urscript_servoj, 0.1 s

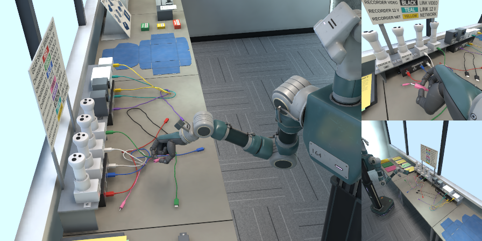R joints -18 13 47 126 19 -69 60, 367 -489 171, 61 12 -78, 20 -98 0, 0, tips 17 35 106, 19 55 108, 6 45 62, -10 43 56, -22 42 51. Torso joints 734. Base. Camera 914 571 1168, -43 -70 -57, -83 55 -5
servoj([-0.3092, 0.2352, 0.8169, 2.1986, 0.3247, -1.2091, 1.0514])
rq_move(254)
set_thumb([0.017, 0.035, 0.106])
set_index([0.019, 0.055, 0.108])
set_middle([0.006, 0.045, 0.062])
set_ring([-0.010, 0.043, 0.056])
set_little([-0.022, 0.042, 0.051])
set_torso([0.734])
set_base([0.000, 0.000, 0.0000])

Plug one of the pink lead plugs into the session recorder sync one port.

servoj([-0.3297, 0.2094, 0.9110, 2.2998, 0.2678, -1.3140, 1.1468])
rq_move(255)
set_thumb([0.020, 0.052, 0.096])
set_index([0.022, 0.039, 0.097])
set_ring([-0.010, 0.042, 0.056])
set_little([-0.021, 0.042, 0.051])
